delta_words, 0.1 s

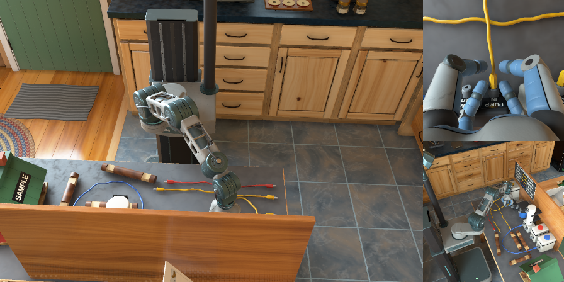R 64 1341 831, 0 100 4, 65 3 -76, 36, tips 0 -27 157, 26 0 157, 0 28 158, -28 0 157. Base. Camera 1401, 1 73 68, 100 -1 0

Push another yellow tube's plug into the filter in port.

R left 2 up 21 away 12 cw 1 open 6t500496501i504500501m500503501r496500500 B500500500
